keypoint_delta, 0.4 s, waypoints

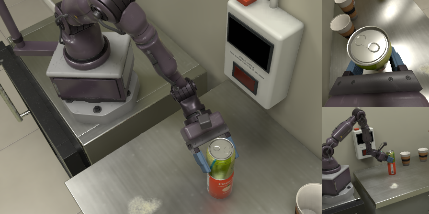R 59 805 457, 39 51 -77, -89 0 -46, 63. Camera 941, -7 79 61, 100 9 0

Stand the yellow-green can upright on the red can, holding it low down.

R500499500526502515471502486
